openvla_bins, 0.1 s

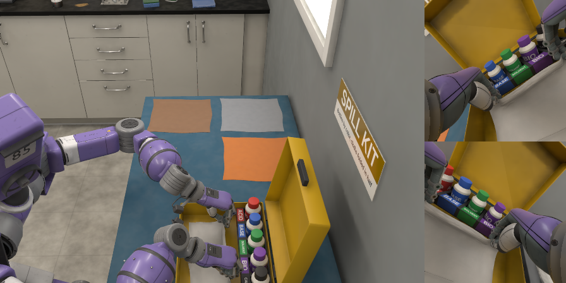R 44 358 1145, 21 76 61, 98 -18 -12, 0, tips 15 44 123, 24 55 125, 6 56 124, -10 43 56. L 39 248 1287, 22 76 61, -98 18 12, 0, tips 14 -48 121, 23 -52 126, 3 -47 123, -12 -47 122. Base. Camera 1838, 0 -78 -62

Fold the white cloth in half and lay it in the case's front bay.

128 128 128 128 128 128 14 128 118 130 129 134 129 128 134 129 128 127 130 128 128 128 128 128 128 0 126 142 132 130 114 131 127 123 129 129 122 128 128 128 128
